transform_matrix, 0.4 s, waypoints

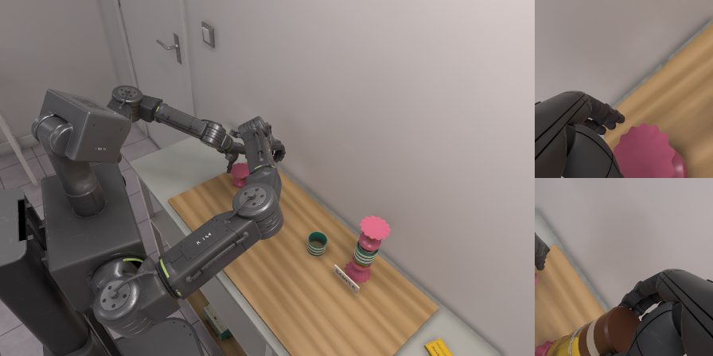R 563 169 241, -1 -1 -100, 88 48 -1, 41, tips 13 12 104, 18 65 105, 3 65 105, -10 58 102, -23 60 92. L 529 318 109, 0 0 -100, -97 -24 0, 81, tips 12 10 103, 18 -87 105, 3 -89 106, -11 -90 102, -23 -87 86. Base. Camera 134 -605 1016, 35 63 -69, 89 -45 4
right matrix: -0.478 0.879 -0.008 0.563 0.879 0.478 -0.006 0.169 -0.001 -0.010 -1.000 0.241; gripper: 0.041; thumb: 0.013 0.012 0.104; index: 0.018 0.065 0.105; middle: 0.003 0.065 0.105; ring: -0.010 0.058 0.102; little: -0.023 0.060 0.092
left matrix: 0.235 -0.972 -0.001 0.529 -0.972 -0.235 -0.001 0.318 0.001 0.001 -1.000 0.109; gripper: 0.081; thumb: 0.012 0.010 0.103; index: 0.018 -0.087 0.105; middle: 0.003 -0.089 0.106; ring: -0.011 -0.090 0.102; little: -0.023 -0.087 0.086
base: 0.000 0.000 0.000

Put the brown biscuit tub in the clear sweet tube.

right matrix: -0.478 0.879 -0.001 0.566 0.879 0.478 -0.001 0.170 0.000 -0.001 -1.000 0.240; gripper: 0.027; thumb: 0.014 0.023 0.103; index: 0.018 0.057 0.104; middle: 0.003 0.060 0.104
left matrix: 0.235 -0.972 -0.001 0.529 -0.972 -0.235 -0.001 0.318 0.001 0.001 -1.000 0.110; index: 0.018 -0.089 0.104; middle: 0.003 -0.090 0.106; little: -0.023 -0.088 0.086
base: 0.000 0.001 0.000
